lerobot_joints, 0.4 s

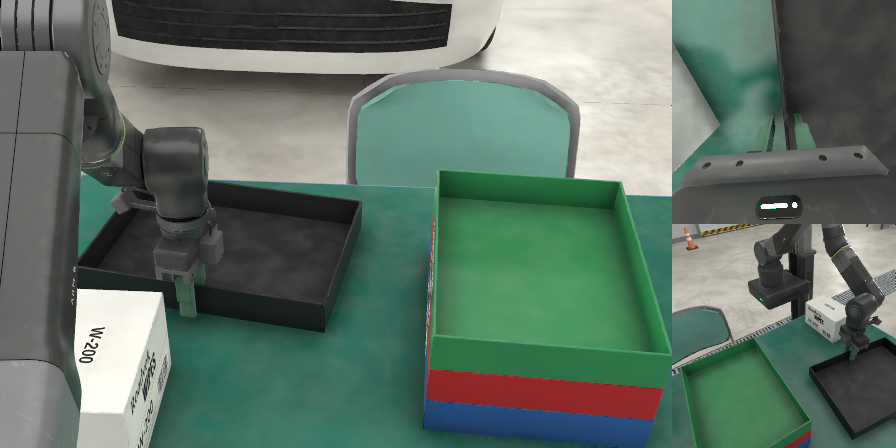R joints -95 64 64 0 51 105, 72 622 24, 1 0 -100, 18 98 0, 27. Torso joints 461. Camera 293 -316 808, -2 82 -57, 100 4 2
{"j1.pos": -95.0, "j2.pos": 64.3, "j3.pos": 64.4, "j4.pos": -0.4, "j5.pos": 51.2, "j6.pos": 105.3, "grip.pos": 24, "t1.pos": 461.0}

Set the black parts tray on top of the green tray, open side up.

{"j1.pos": -95.0, "j2.pos": 64.3, "j3.pos": 64.4, "j4.pos": -0.4, "j5.pos": 51.3, "j6.pos": 105.4, "grip.pos": 0, "t1.pos": 461.0}
